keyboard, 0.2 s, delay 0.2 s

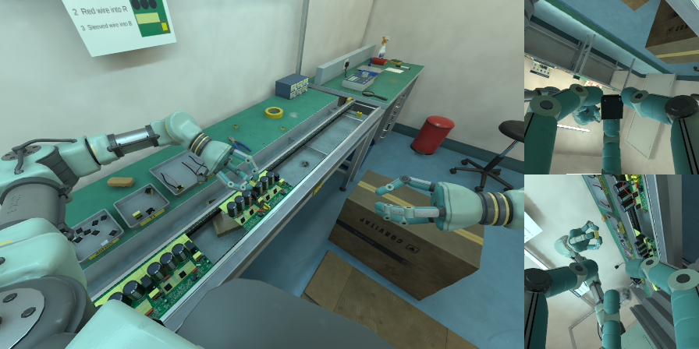R 267 350 274, -87 35 35, -17 46 -87, 32, tips 0 -24 146, 21 12 146, -21 12 147. L -31 393 386, 80 51 -32, -15 69 71, 20, tips 0 19 146, 17 -9 146, -14 -8 145. Base. Head 22 42. Camera 671, 0 69 72, 100 0 0

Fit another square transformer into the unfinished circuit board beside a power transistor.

R> a2 r3 w6 k1 j7 L> d42 r12 s9 k1 l8 x15 middle -1 0 1
